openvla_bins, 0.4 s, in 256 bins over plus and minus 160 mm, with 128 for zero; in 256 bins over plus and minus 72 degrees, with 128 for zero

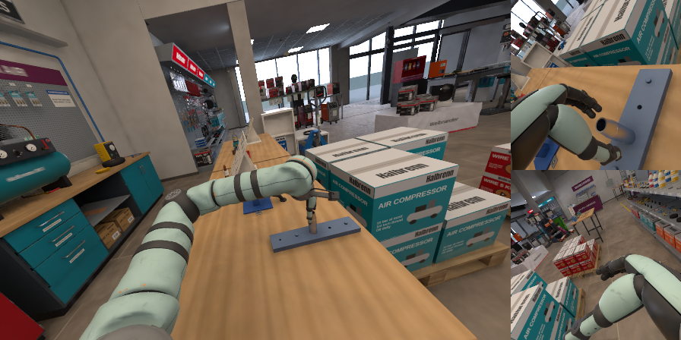R 359 64 -81, 20 -4 98, 98 2 -19, 81, tips 13 -10 103, 18 89 104, 3 90 105. L 170 131 521, 19 91 38, -35 42 -84, 52, tips 12 -5 105, 20 -69 105, 5 -70 106. Base. Head 47 12. Camera 438, -19 -91 -37

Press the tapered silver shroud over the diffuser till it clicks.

128 128 128 128 128 128 255 128 128 128 128 128 128 128 128 128 129 135 130 128 128 128 140 128 124 128 128 130 128 128 130 128 128 128 128 128 128
